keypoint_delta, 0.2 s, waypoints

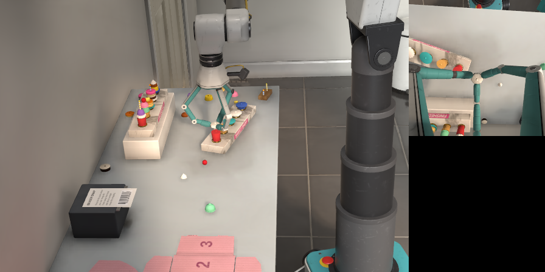R -35 885 1589, -1 100 0, -55 -1 -84, 21, tips 0 -16 167, 14 9 167, -16 9 167. Base. Camera 964, -4 49 87, 100 8 0

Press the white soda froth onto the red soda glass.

R498492557491500490509500514t500502499i497499499m502499499 B500500500
